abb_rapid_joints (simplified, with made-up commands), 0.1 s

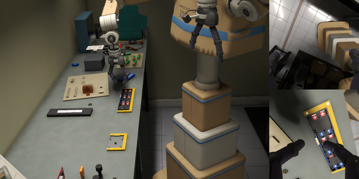R joints 85 31 -107 95 -68 -3 28, 375 -229 79, -3 6 -100, -57 82 7, 34, tips 0 -26 146, 0 25 146. L joints 156 47 -121 135 -75 43 -99, 260 305 374, 0 0 -100, 0 -100 0, 126, tips 0 75 146, 0 -74 147. Torso joints 626. Base. Camera 853 1051 730, -35 -81 -46, -90 43 -8
T_ROB_R: MoveAbsJ [84.5,31.0,-107.3,94.6,-67.9,-3.3,28.5], v10, fine, tool0;
T_ROB_R: g_MoveTo 34.4;
T_ROB_R: Set_thumb [0.0,-25.8,146.2];
T_ROB_R: Set_index [0.0,25.2,146.3];
T_ROB_L: MoveAbsJ [155.7,47.2,-121.3,134.9,-75.2,43.5,-98.7], v10, fine, tool0;
T_ROB_L: g_MoveTo 126.1;
T_ROB_L: Set_thumb [0.0,74.6,146.0];
T_ROB_L: Set_index [0.0,-74.0,146.6];
Set_torso [625.8];
Set_base [0.0,0.0,0.0];

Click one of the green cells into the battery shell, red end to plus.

T_ROB_R: MoveAbsJ [83.8,45.3,-105.5,105.7,-68.5,-7.7,52.2], v600, fine, tool0;
T_ROB_R: g_MoveTo 34.9;
T_ROB_R: Set_thumb [0.0,-26.1,146.1];
T_ROB_R: Set_index [0.0,25.4,146.3];
T_ROB_L: MoveAbsJ [155.6,47.2,-121.3,134.9,-75.2,43.3,-98.8], v10, fine, tool0;
Set_base [0.0,0.1,0.0];
